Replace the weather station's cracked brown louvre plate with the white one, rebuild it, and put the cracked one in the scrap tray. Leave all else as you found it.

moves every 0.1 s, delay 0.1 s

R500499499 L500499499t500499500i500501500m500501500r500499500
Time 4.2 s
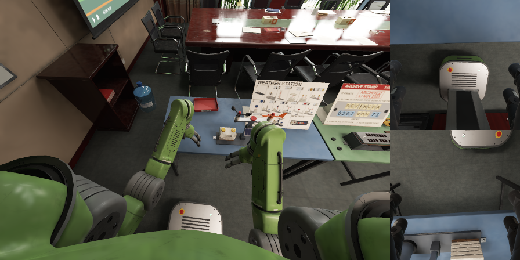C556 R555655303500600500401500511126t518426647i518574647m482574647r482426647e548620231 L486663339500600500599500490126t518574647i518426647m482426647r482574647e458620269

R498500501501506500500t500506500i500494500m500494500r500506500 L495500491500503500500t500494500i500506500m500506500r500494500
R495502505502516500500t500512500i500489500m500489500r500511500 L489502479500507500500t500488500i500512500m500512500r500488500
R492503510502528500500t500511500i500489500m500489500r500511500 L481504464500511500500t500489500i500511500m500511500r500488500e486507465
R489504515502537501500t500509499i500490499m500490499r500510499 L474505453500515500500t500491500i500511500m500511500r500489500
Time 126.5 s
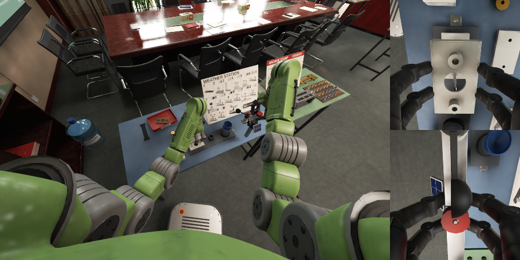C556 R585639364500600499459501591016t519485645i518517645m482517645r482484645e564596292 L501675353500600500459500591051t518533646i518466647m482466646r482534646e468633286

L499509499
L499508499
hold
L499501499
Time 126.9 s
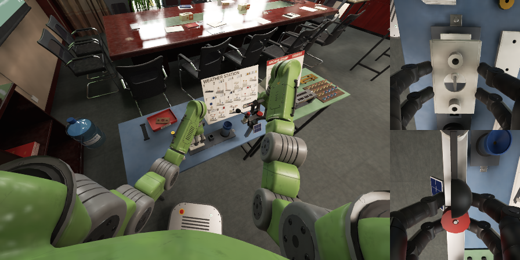C556 R585639364500600499459501591016t519485645i518517645m482517645r482484645e564596292 L500679353500600500459500591051t518533646i518466647m482466646r482534646e468635285

hold
hold
L499508499
L499518499
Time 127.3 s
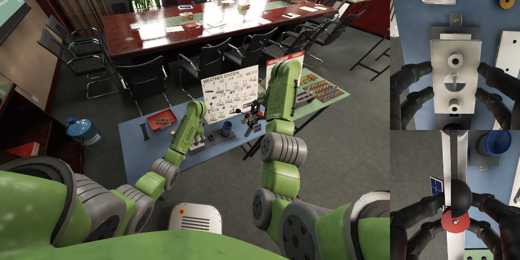C556 R585639364500600499459501591016t519485645i518517645m482517645r482484645e564596292 L501679354500600500459500591051t518533646i518466647m482466646r482534646e468635285

L499524498
L499524499
L499524499
L499522498
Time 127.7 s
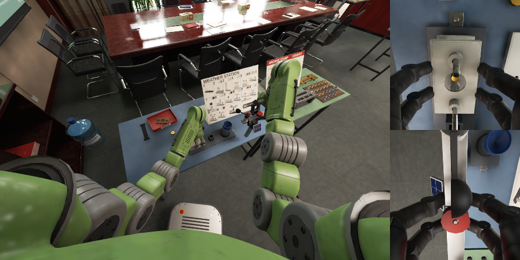C556 R585639364500600499459501591016t519485645i518517645m482517645r482484645e564596292 L501688353500600500459500591051t518533646i518466647m482466646r482534646e467638284

L499516498
L499510499t500488497i500518495m500517496r500483496
L499505499t500496499i500506499m500506499r500494499
L499501499500500500500t500501500i500499500m500499500r500501500
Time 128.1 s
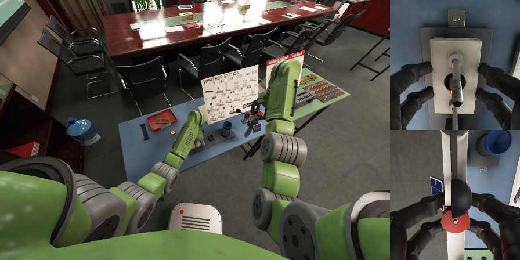C556 R585639364500600499459501591016t519485645i518517645m482517645r482484645e564596292 L501696353500600500459500591052t518534646i518466647m482466646r482534646e467640284

Lt500501500i500499500m500499500r500501500
Lt500502500i500498500m500498500r500501500
Lt500502500i500498500m500498500r500502500
Lt500504500i500495500m500495500r500504500
Li500496500m500496500r500504500
hold
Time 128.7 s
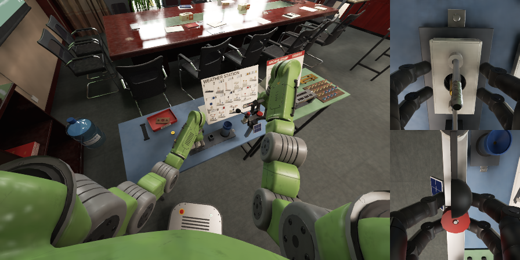C556 R585639364500600499459501591016t519485645i518517645m482517645r482484645e564596292 L501697353500600500459500591059t518538646i518462647m482463646r482537646e467640284

Lr500501500
hold
Rt499538473i501447454m501448459r501551456
hold
hold
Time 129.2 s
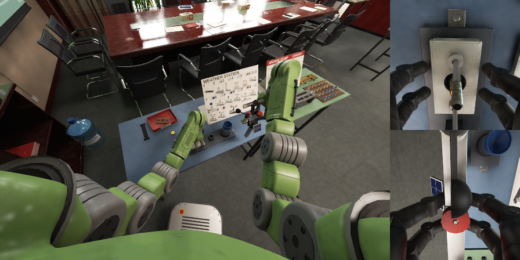C556 R585639364500600499459501591016t518485645i518517645m482517645r482484645e564596292 L501696353500600500459500591064t518540646i518460647m482460646r482540646e467640284

L499484499t500504500i500496500m500496500r500504500
L499468499
L499457499
L498456498
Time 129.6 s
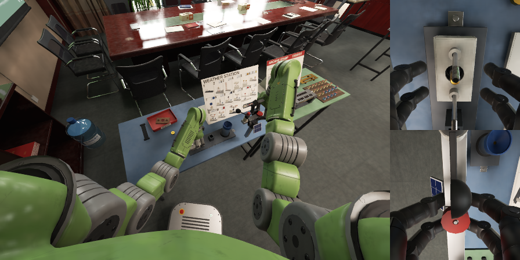C556 R585639364500600499459501591016t518485645i518517645m482517645r482484645e564596292 L501688353500600500459500591070t518543646i518457647m482457646r482543646e467639284

L495463496t500501500
L489475492
L476491483
L464504474
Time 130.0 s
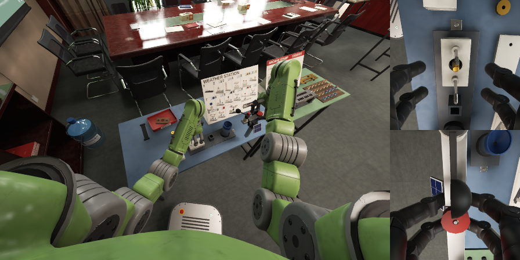C556 R585639364500600499459501591016t518485645i518517645m482517645r482484645e564596292 L497675351500600500459500591072t518544646i518456647m482456646r482543646e467635284

L455514468
L451520465
L451524465
L457526468499501500500
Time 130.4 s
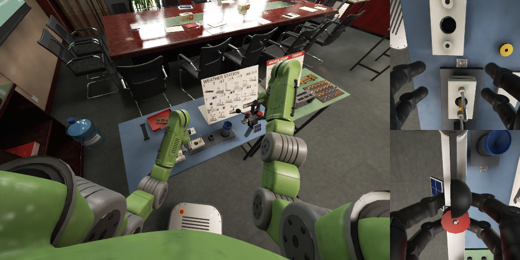C556 R585639364500600499459501591016t518485645i518517645m482517645r482484645e564596292 L480681339501600500459500591072t518544646i518456647m482456646r482543646e458640270

L470523478
L483517487
L493509495
L497503498
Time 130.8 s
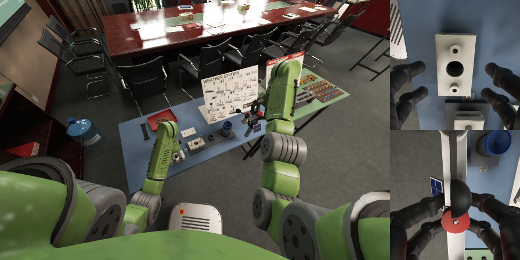C556 R585639364500600499459501591016t518485645i518517645m482517645r482484645e564596292 L469690331501600500460501592072t518544646i518456647m482456646r482543646e452645258

hold
hold
L500509498
L500518498
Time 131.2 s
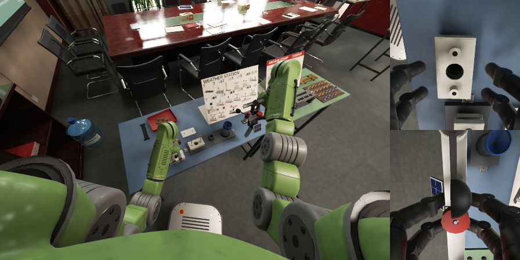C556 R585639364500600499459501591016t518485645i518517645m482517645r482484645e564596292 L468690331500600500460500592072t518544646i518456647m482456646r482543646e452645258

L500518499501500501500
R499498499 L500513500
hold
L499502498
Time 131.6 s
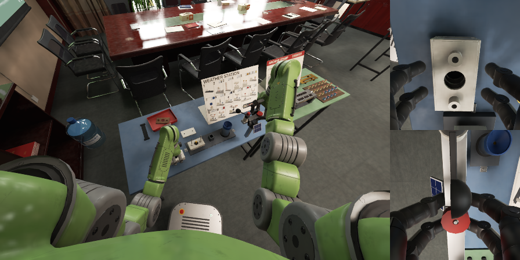C556 R585639364500600499459501591016t518485645i518517645m482517645r482484645e564596292 L468697331499600500460500592072t518544646i518456647m482456646r482543646e452647256

hold
Lt500497500i500503500m500503500r500497500
Lt500491500i500508500m500509500r500491500
Lt500488500i500512500m500512500r500488500
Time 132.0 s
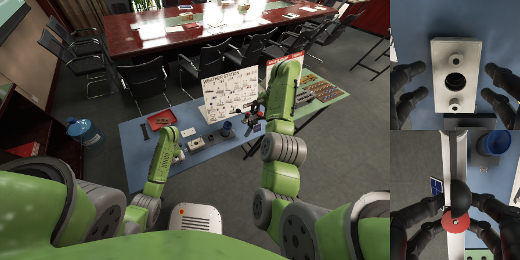C556 R585639364500600499459501591016t518485645i518517645m482517645r482484645e564596292 L468698331500600500460500592069t518542646i518457647m482458646r482542646e452647256

Lt500496500i500503500m500503500r500497500
Lt500495499i500508499m500508499r500492499
Lt500490498i500516497m500516497r500484497
Lt500483496i500525494m500525494r500475494
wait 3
L500488500
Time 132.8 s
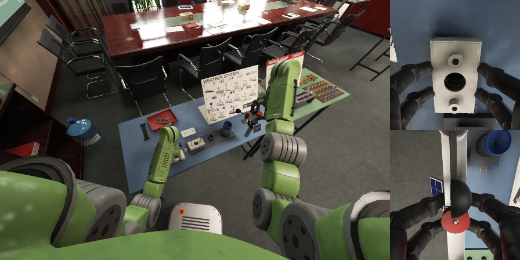C556 R585639364500600499459501591016t518485645i518517645m482517645r482484645e564596292 L468698331500600500460500592051t518533646i518466646m482466646r482534646e452647256

L501474501500500499500
L505459504
L512451508
L524452516
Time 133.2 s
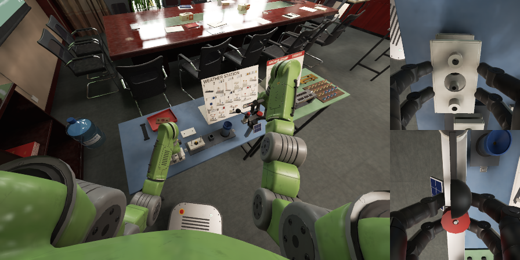C556 R585639364500600499459501591016t518485645i518517645m482517645r482484645e564596292 L469688332500600501460500592051t518533646i518466646m482466646r482534646e453644258

L536458525499499500500
L545468531
L549479534
L547492533
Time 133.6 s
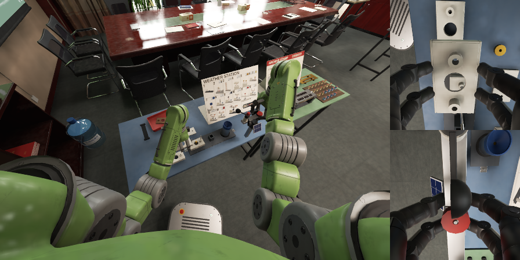C556 R585639364500600499459501591016t518485645i518517645m482517645r482484645e564596292 L483671342500600500459500591051t518533646i518466646m482466646r482534646e459635273

L541501528
L526509517
L511513507
L502510501
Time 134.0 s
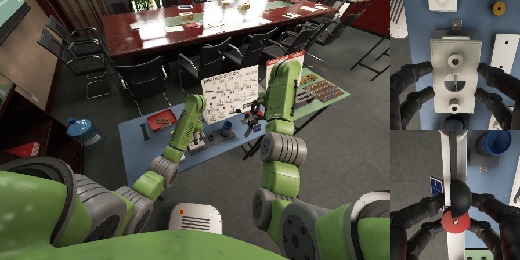C556 R584639364500600499459501591016t518485645i518517645m482517645r482484645e563596291 L500671353499600499459501591051t518533646i518466646m482466646r482534646e468632287

hold
hold
L499500499501500500500
L499500499
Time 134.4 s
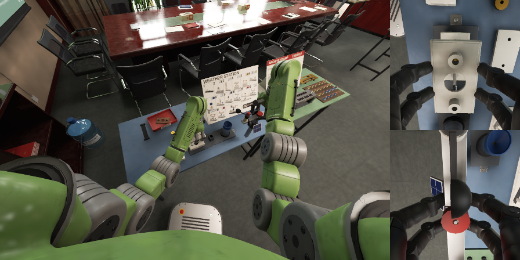C556 R585639364500600499459501591016t518485645i518517645m482517645r482484645e564596292 L501673354500600500459501591051t518533646i518466646m482466646r482534646e469633287

hold
hold
hold
L498501498
L498505498
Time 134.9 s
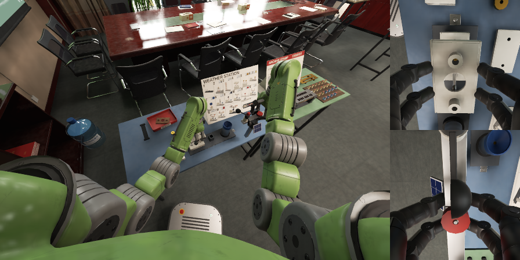C556 R584639364500600499459501591016t518485645i518517645m482517645r482484645e564596292 L501674354500600500459500591051t518533646i518466646m482466646r482534646e469634287

L498508498
L499508499
L499509499
L499508499
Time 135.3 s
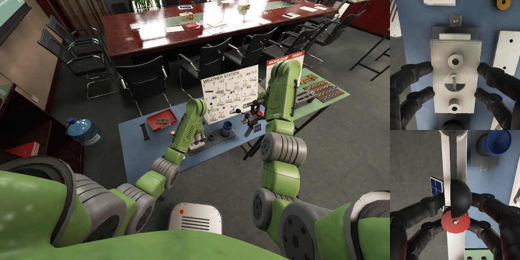C556 R585639364500600499459501591016t518485645i518517645m482517645r482484645e564596292 L500677354500600500459500591051t518533646i518466646m482466646r482534646e468635286

L499505498
hold
hold
hold
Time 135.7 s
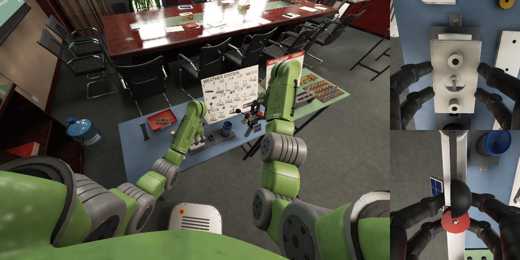C556 R585639364500600499459501591016t518485645i518517645m482517645r482484645e564596292 L500679354500600500459500591051t518533646i518466646m482466646r482534646e468636286

L499510499
L499521499
L499526499
L499524499
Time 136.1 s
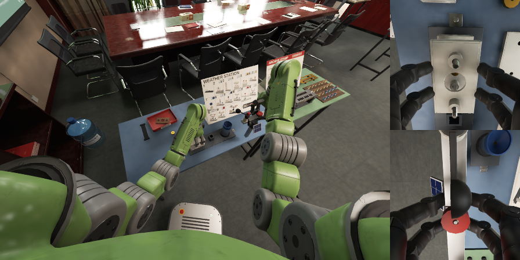C556 R585639364500600499459501591016t518485645i518517645m482517645r482484645e564596292 L500684354500600500459500591051t518533646i518466646m482466646r482534646e468638285

L499519499
L499513499t500489498i500517496m500517496r500482496
L499506499t500496499i500506499m500506499r500494499
Lt500501500i500499500m500499500r500501500
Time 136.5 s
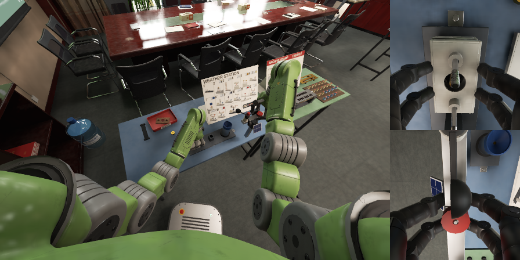C556 R585639364500600499459501591016t518485645i518517645m482517645r482484645e564596292 L501692354500600500459500591052t518534646i518466646m482466646r482534646e467640284

Lt500501500i500499500m500499500r500501500
Lt500502500i500498500m500498500r500502500
Lt500502500i500498500m500498500r500502500
Lt500504500i500496500m500496500r500504500
hold
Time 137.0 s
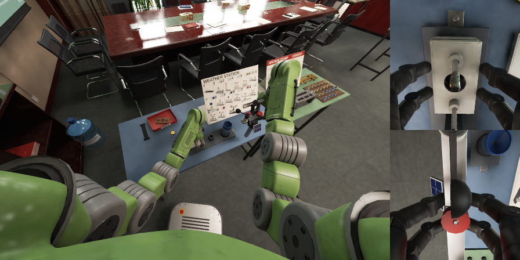C556 R585639364500600499459501591016t518485645i518517645m482517645r482484645e564596292 L500693354500600500459500591058t518537646i518463646m482463646r482537646e467640284

hold
hold
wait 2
L499485499t500505500i500496500m500496500r500504500
L499470499
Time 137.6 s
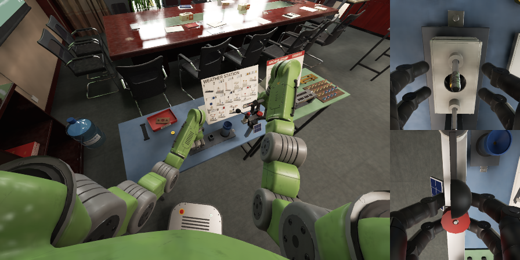C556 R585639364500600499459501591016t518485645i518517645m482517645r482484645e564596292 L500693354500600500459500591063t518539646i518460646m482461646r482540646e467640284

L499461499
L498461498
L492471494
L484485488499500500500
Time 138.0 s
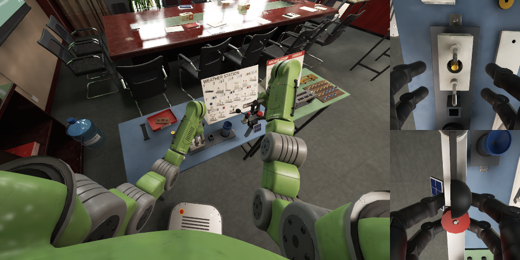C556 R585639364500600499459501591016t518485645i518517645m482517645r482484645e564596292 L500677353500600501459499591071t518544646i518457646m482457646r482543646e468637285

L472501480
L461512473
L454521467
L453525466
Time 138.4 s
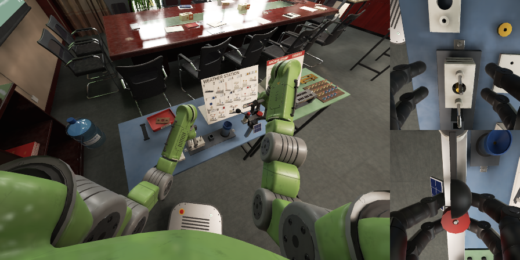C556 R584639364500600499459501591016t518485645i518517645m482517645r482484645e564596292 L488679345501600500459500591072t518544646i518457646m482457646r482543646e462639277

L456528468
L461528472
L473524480
L485517489
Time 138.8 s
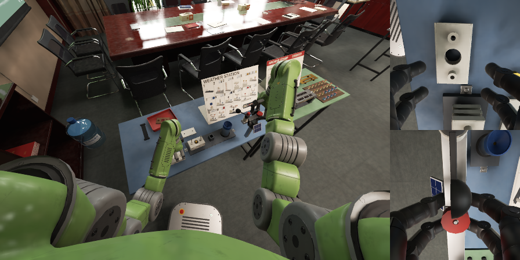C556 R585639364500600499459501591016t518485645i518517645m482517645r482484645e564596292 L471690333501600500459500591072t518544646i518457646m482457646r482543646e454646261

L494509495500501501500
hold
hold
hold
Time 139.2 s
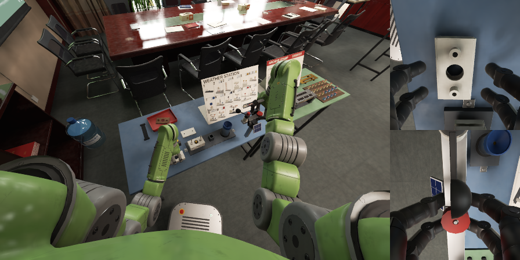C556 R585639364500600499459501591016t518485645i518517645m482517645r482484645e564596292 L468694331500600500460500592072t518544646i518457646m482457646r482543646e452647257

L500509499
L501517500
L501518500
L500513499
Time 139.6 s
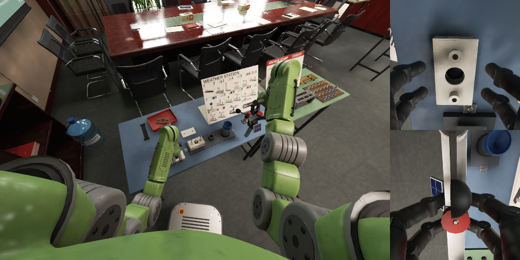C556 R585639364500600499459501591016t518485645i518517645m482517645r482484645e564596292 L469698331500600500460500592072t518544646i518457646m482457646r482543646e452648257

L500507499
hold
hold
Lt500497500i500503500m500503500r500497500
Lt500491500i500509500m500509500r500491500
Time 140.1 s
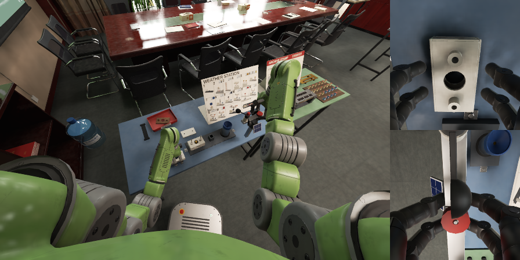C556 R585639364500600499459501591016t518485645i518517645m482517645r482484645e564596292 L469701331500600500460500592072t518544646i518457646m482457646r482543646e452648256

Lt500488500i500512500m500512500r500488500
Lt500499500i500502500m500502500r500498500
Lt500495500i500508499m500508499r500492499
Rt501538473i499447454m499448458r499551456 Lt500489498i500516497m500516497r500484497
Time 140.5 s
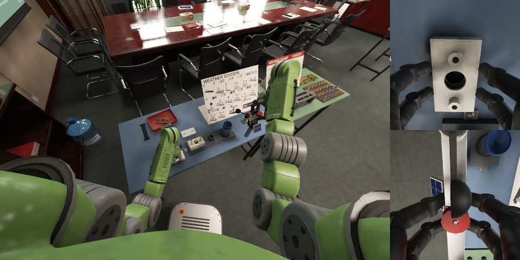C556 R585639364500600499459501591016t518485645i518517645m482517645r482484645e564596292 L469701331500600500460500592055t518536646i518464647m482465646r482536646e452648256

Lt500483496i500525494m500525494r500475494
Li500523494
Lt500485497
hold
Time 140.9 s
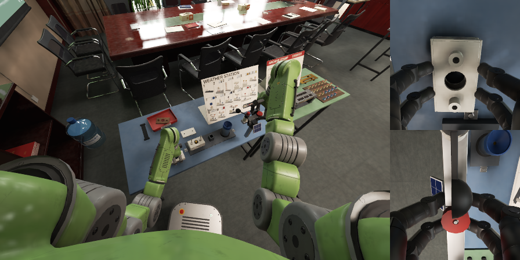C556 R585639364500600499459501591016t519485645i518517645m482517645r482484645e564596292 L469701331500600500460500592051t518534646i518467646m482467646r482534646e452648256

hold
L499490499500499500500
L499479499
L501466500
L503457502
